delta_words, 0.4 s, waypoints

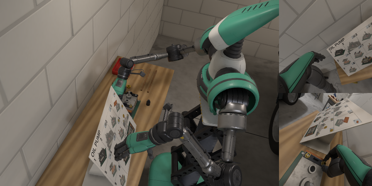R 0 1047 1076, 1 100 1, -35 1 -94, 0, tips 13 36 123, 16 59 125, 7 44 64, -10 42 57, -21 41 52. L 68 790 554, 0 100 0, 100 0 -9, 96, tips 15 12 123, 21 -106 124, 4 -106 125, -13 -107 122, -28 -104 102. Base. Camera 1132, 7 67 74, 99 -11 0

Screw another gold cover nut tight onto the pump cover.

R down 2 near 2 cw 54 tipleft 1 close 1t505517494i503485493m500500500r500500500l500500500 L right 1 near 1 tipaway 0 B500500500
